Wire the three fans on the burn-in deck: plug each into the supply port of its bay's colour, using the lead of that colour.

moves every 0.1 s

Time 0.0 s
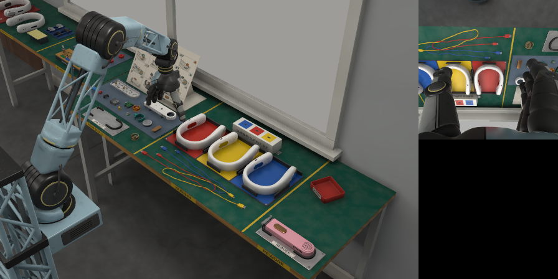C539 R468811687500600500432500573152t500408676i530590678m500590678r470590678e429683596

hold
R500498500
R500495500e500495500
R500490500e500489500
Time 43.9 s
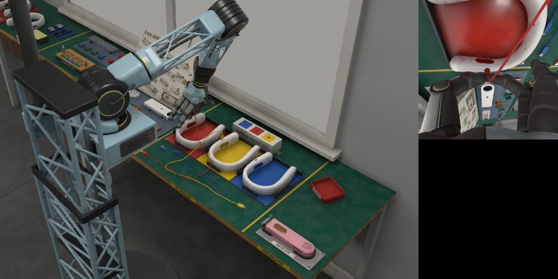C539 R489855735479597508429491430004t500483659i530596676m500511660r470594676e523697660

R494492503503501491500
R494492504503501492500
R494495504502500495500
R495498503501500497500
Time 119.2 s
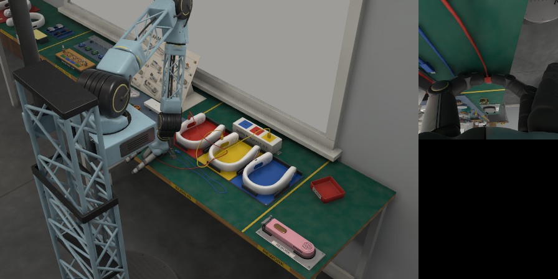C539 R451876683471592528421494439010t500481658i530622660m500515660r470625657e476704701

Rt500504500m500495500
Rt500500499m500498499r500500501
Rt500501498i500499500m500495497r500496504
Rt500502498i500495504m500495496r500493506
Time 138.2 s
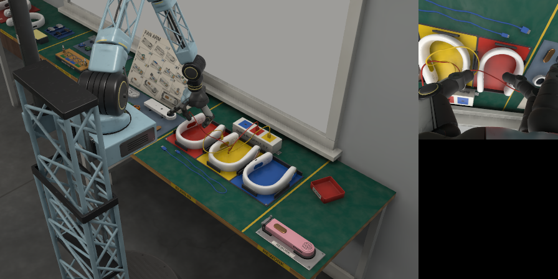C539 R495840700504600505419500559060t500457667i530625657m500540669r470622659e448664694

R468513492501498500500e505499498
R472513492502498500500e481510510
R471518492502498499500e460523521
R470528493e450538528
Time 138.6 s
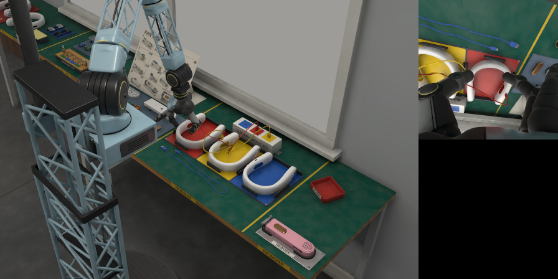C539 R481846696505600507418500557060t500457667i530625657m500540669r470622659e441668697

R476536494501499499500e453547529
R486539495502499499500e466550525
R494536498
R498528499
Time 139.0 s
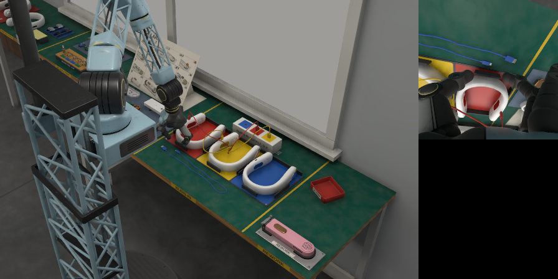C539 R474862694506599509417500556060t500457667i530625657m500540669r470622659e427688708

R499517500
R500507500
hold
R500500500
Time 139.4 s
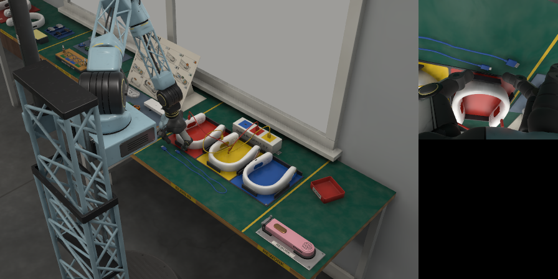C539 R474867695506599509417500556060t500457667i530625657m500540669r470622659e426693710

hold
hold
hold
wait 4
R500501503
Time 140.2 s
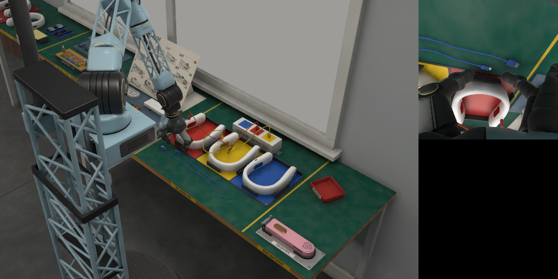C539 R474867695506599509417500556060t500457667i530625657m500540669r470622659e426693710

R500502505
R501503505
R501504502
R500505500
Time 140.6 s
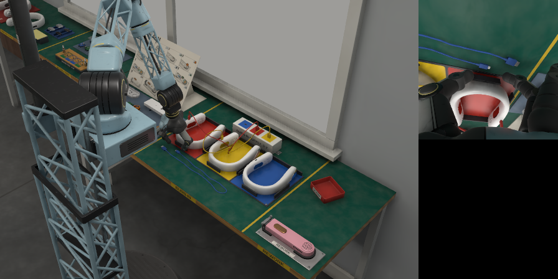C539 R474868696506599509417500556060t500457667i530625657m500540669r470622659e426694710

R500505500
R500505500
R500506500
R500506500
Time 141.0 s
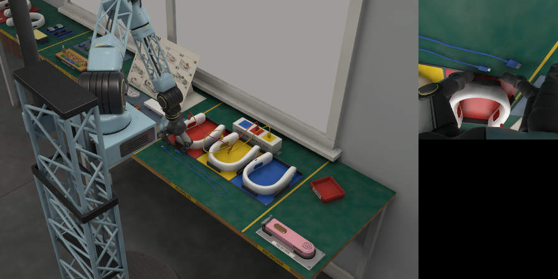C539 R474871696506599509417500556060t500457667i530625657m500540669r470622659e426696711

R500506500
R500505500
R500505500
R500504500
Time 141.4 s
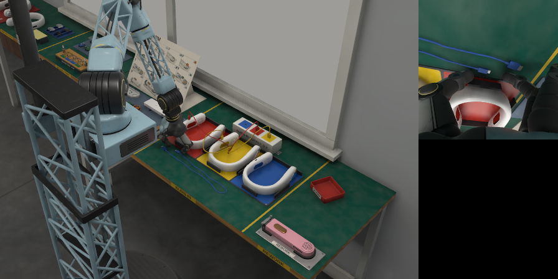C539 R474873697506599509417500556060t500457667i530625657m500540669r470622659e426699711

R500504500
R500500500
hold
hold
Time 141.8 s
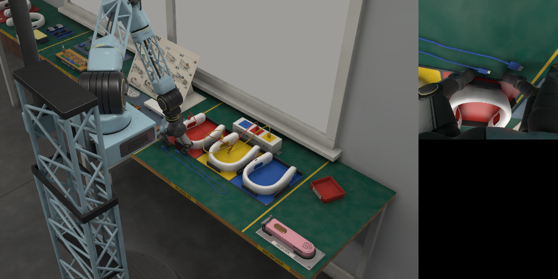C539 R474873697506599509417500556059t500457667i530625657m500540669r470622659e426699712

hold
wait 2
R499500499
R498500498
R498500498
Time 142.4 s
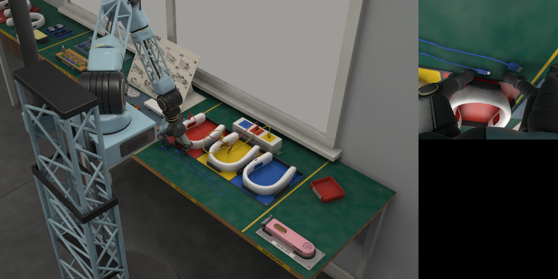C539 R473873696506599509417500556060t500457667i530625657m500540669r470622659e426699712

R499501498
R499502498
R499502498
R499501498
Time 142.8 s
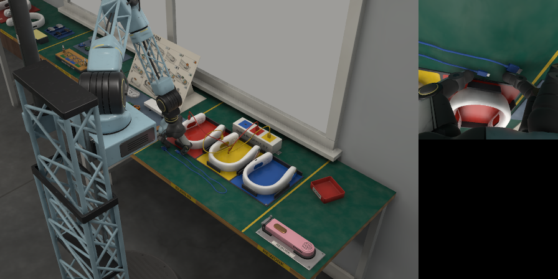C539 R473874696506599509417500556060t500457667i530625657m500540669r470622659e425700712

R498501498
R497501497500497500500
R496501496500495500500
R495501496500493500500
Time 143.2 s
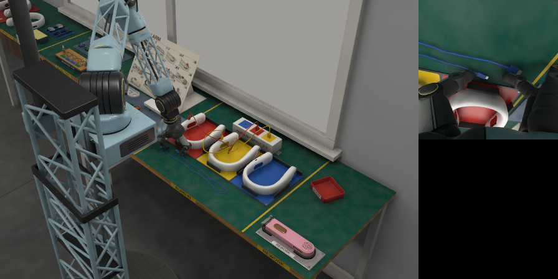C539 R472874694506599509414500552060t500457667i530625657m500540669r470622659e422701712

R494501496500492500500
R494501496500491500500m500500501
R494501495500491500500
R493501495500491501500m500501501
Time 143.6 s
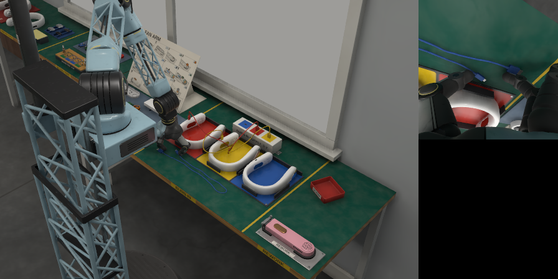C539 R469874692505599509408501540060t500457667i530625657m500540669r470622659e417704712

R494501495500491501500
R494501495501491500500
R493501495501491500500
R493501495500491501500t500501501e487509500
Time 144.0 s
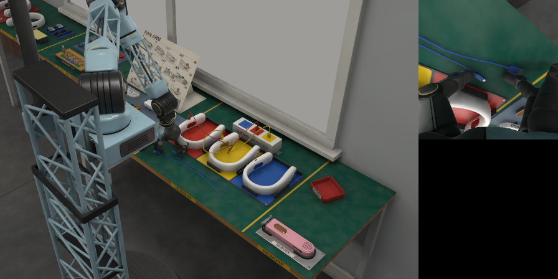C539 R467874691504599510404501527061t500457667i530625657m500541670r470622659e411706712

R494501495500491501500e487508500
R493501495500492500500m500500499
R493501495500492500500
R493501496500491501500t500502500
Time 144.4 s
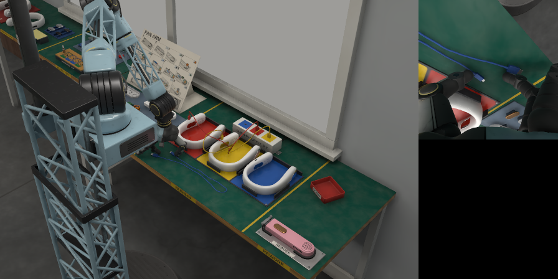C539 R464874688503599510401501514061t500456668i530625657m500541669r470622659e405709712

R494501496500491501500
R494501496500493501500
R495501497501494501500t500503499
R499499499
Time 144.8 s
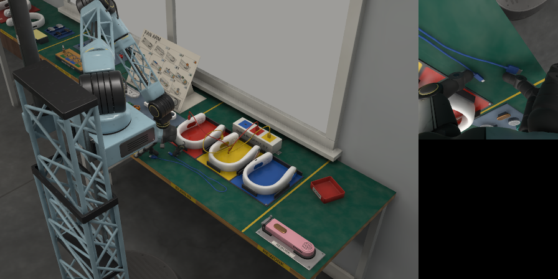C539 R462874687501599511400501504060t500457667i530625657m500540669r470622659e402711712

R502495501t500503499
R503487502500500500500t500501500
R502482501t500499500
R500487500
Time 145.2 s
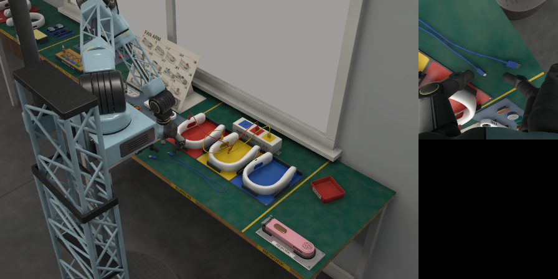C539 R463868688501599511400500504059t500458667i530625657m500541669r470622659e402706711

hold
hold
hold
hold
R502493499501497501500t500503495m500496495r500503498e499496500
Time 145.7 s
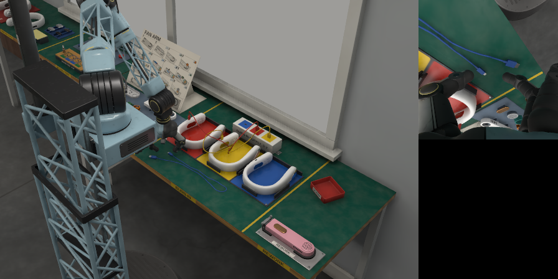C539 R463868688501599511400500504060t500458667i530625657m500541669r470622659e402705711

R505487498503494502500t500507491m500493491e503496500
R509490496507488504500t500510492m500490493e512508504
R513498494510483505500t500509495m500490496e521524508
R515502493511481505500m500490499e527532509
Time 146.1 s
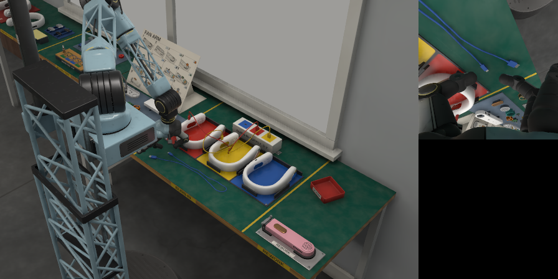C539 R466864686494598519401496487040t500467658i530625657m500531661r470624657e407708712

R514503493511482505500t500504500m500494500
R510503494509486504500t500503501m500495500
R508503496507491502500t500503501m500496500
R504502498504496501500t500506501
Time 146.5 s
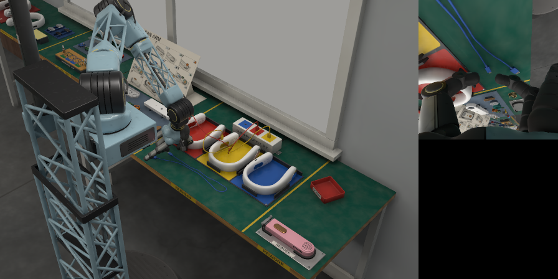C539 R471865684483594529406494465029t500471658i530625657m500523660r470625657e418719715

R501501499502499500500t500505500
Rt500504500
R500500500500500500500t500500499i500499501m500496499r500498502
Rt500499500i500499500m500499500r500501500
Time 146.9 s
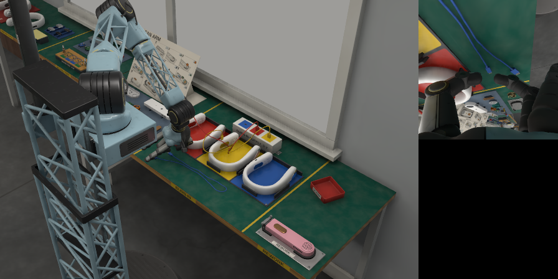C539 R471866684483594530407495464022t500476658i530625657m500521660r470624657e419720715

Rt500500499
Rt500502500i500501499
Rt500502500i500503497m500501500
Ri500503497
Ri500505496
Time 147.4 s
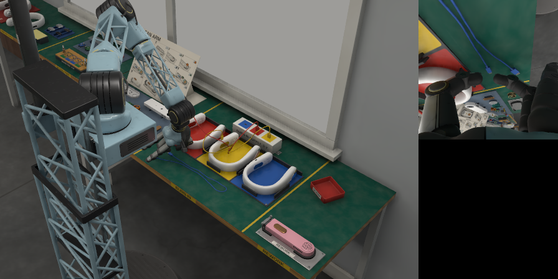C539 R471866684483594530407495464021t500477658i530620661m500521660r470624658e419720715

hold
Ri500505496
Ri500504497
R499502501i500502498
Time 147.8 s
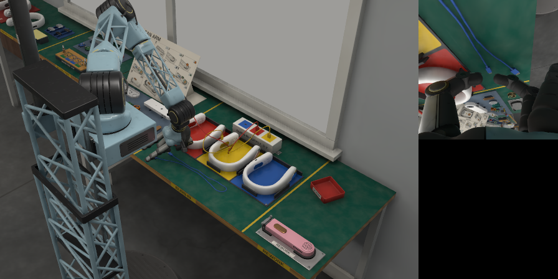C539 R471866684483594530407495464021t500477658i530625657m500521660r470624658e419720715

R499504502
R499505502
R499505502i500502498
R499505502
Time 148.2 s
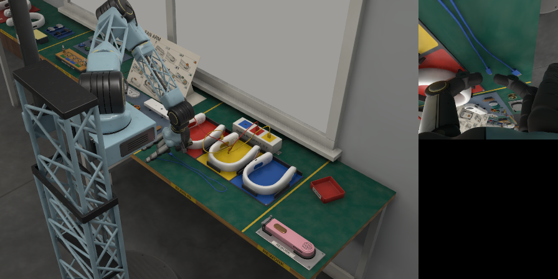C539 R471868685483594530407495464021t500477658i530623659m500521660r470624658e418721715

R499504502
R499504502
R499505502
R499505502
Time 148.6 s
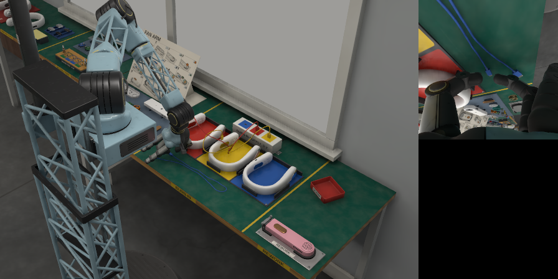C539 R470870686483594530407495464021t500477658i530623659m500521660r470624658e418723715

R499505502500499500500
R499504502
R499504503e495505500
R499505503
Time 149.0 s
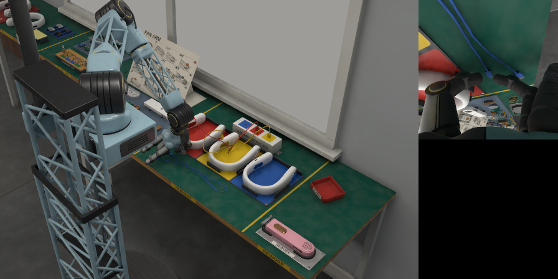C539 R470872687483594530407494463021t500477658i530623659m500521660r470624658e417724715

R498505502
R499505501
R499505501
R499505501
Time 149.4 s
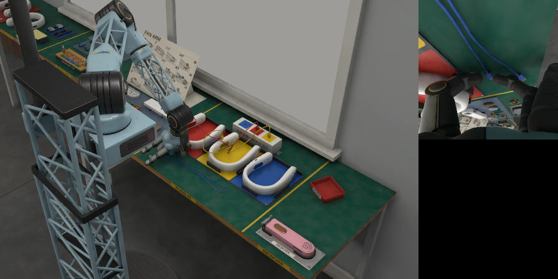C539 R469874688483594530407495463021t500477658i530623659m500521660r470624658e417726715

R499505501
R500505500
R500504500
R500503500
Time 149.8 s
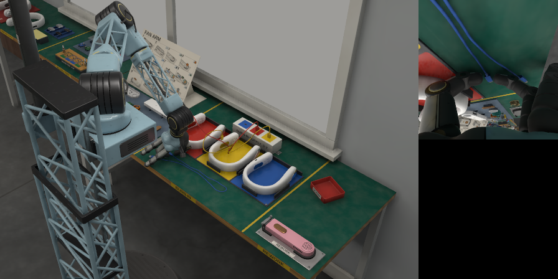C539 R469876688483594530407495463020t500477657i530623659m500521660r470624658e417728715

R500503500
R500500500
hold
Rt500499501
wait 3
R500500499t500503501i500502498m500497500r500501499
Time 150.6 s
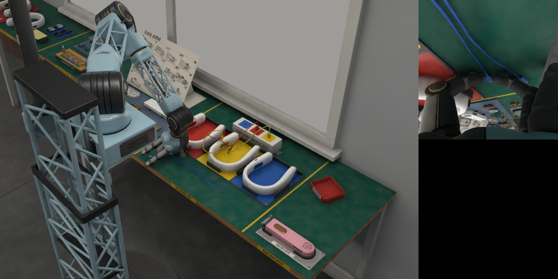C539 R469876688483594530407495463020t500477658i530623659m500521660r470624658e417728715

R501500499t500505500m500495500
R501500499t500505500m500495500
Rt500504500m500495500
Rt500503500m500495500
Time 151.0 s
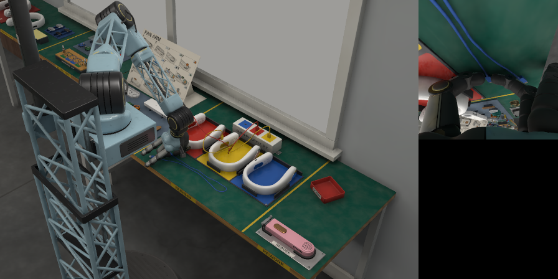C539 R469876688483594530407495463010t500482658i530622659m500515660r470623658e417728715

Rt500503500m500495500
Rt500504500m500495500
Rt500500499m500499499
Rt500501498i500500499m500497497r500499501
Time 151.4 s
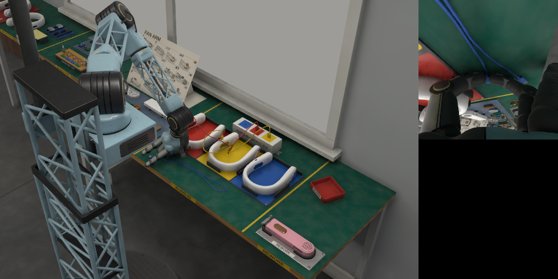C539 R469876688483594530407495463006t500483658i530622659m500512660r470623658e417728715

Rt500501498i500496504m500496497r500495505
Rt500503499i500494505m500495498r500492507
Rt500503499i500494504m500496499r500492506
Ri500494504r500492506
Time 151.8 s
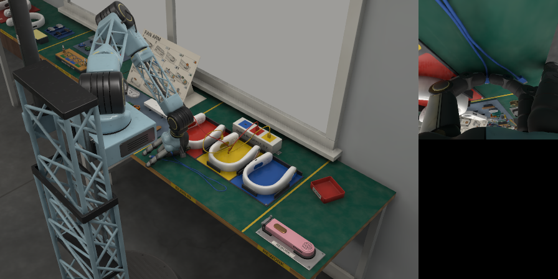C539 R469876688482594530407494463005t500483658i530617664m500511660r470615665e417728715

Rt500504498i500493505m500496498r500494505
R501498500t500505497i500492506m500493496r500494504
R501495500t500508496m500488494r500497502
R501492500i500492505
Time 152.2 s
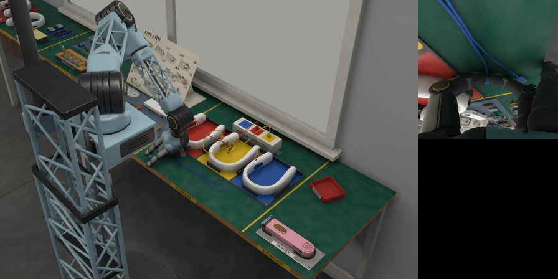C539 R469875688482594530407494463004t500483658i530613667m500511660r470605672e417727715

R500491500i500492505
R500487500t500509495i500493505m500488493r500503498
R500480500i500492505
R501470500500501500500i500495503
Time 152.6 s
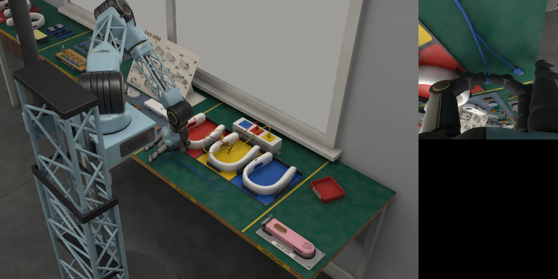C539 R469868688483594530407495463004t500483658i530603673m500511660r470605672e417721715

R502460499500502501500i500500499e498464495
R507455498499506503500i500500499e504456494
R515455497498513505500i500498501e517452492
R522461497497518507500i500494503e528456491
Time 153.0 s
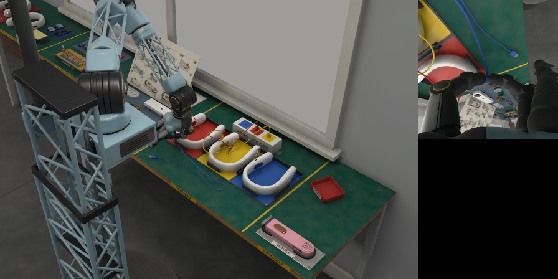C539 R474849687483593531403489477004t500483658i530601673m500511660r470605672e419703712

R525472496497521508500
R526481496497522508500
R527487496497523509500i500497501r500502498
R527491495496522509500
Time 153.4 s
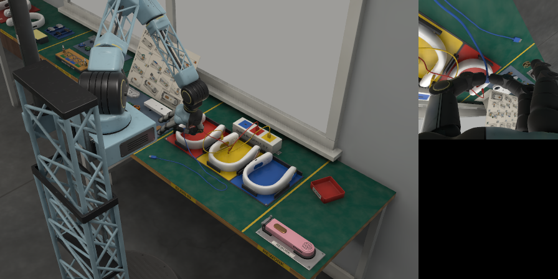C539 R485841685481593533403477511004t500483658i530596676m500511660r470604673e435690708

R526493495496522509500e532491493
R526494496496522509500e531494493
R526495496497522509500e532494492
R527497495497522509500e533495491
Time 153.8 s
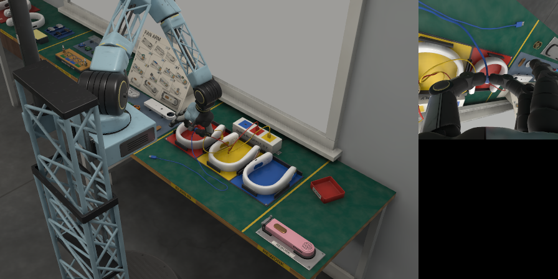C539 R497838683480592535417466543004t500483658i530595676m500511660r470602674e449687705

R527498495496522509500e530497491
R526498495496522509500e528497491
R526498496496522509500e528499491
R526498495496522510500e527500491
